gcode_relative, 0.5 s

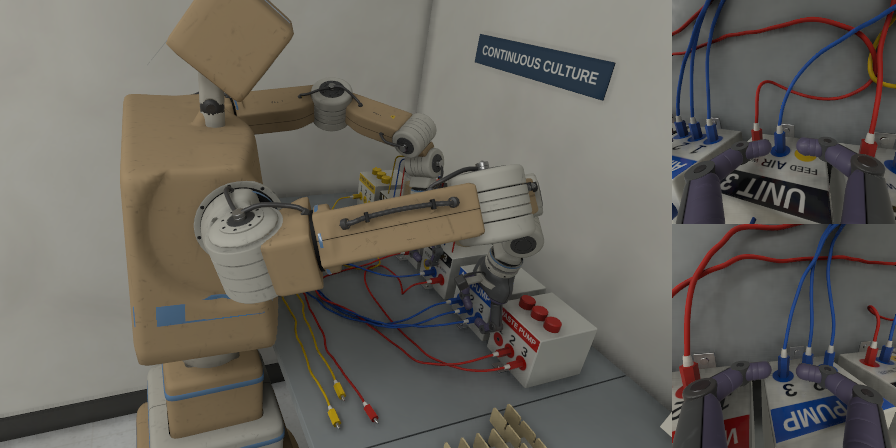R 497 -162 53, 1 27 -96, 1 96 27, 25, tips 0 -21 130, 0 20 130. L 495 30 57, 0 -27 -96, -1 96 -27, 25, tips 0 21 130, 0 -20 130. Base. Camera -67 -773 635, 34 82 -46, 93 -35 7

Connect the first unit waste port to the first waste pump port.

T1 G91 G1 X-34.4 Y-14.8 Z17.4 A-2.9 B0.0 C-13.2 S24.7
T2 G91 G1 X-21.8 Y92.9 Z14.6 A3.1 B-0.2 C17.1 S24.3
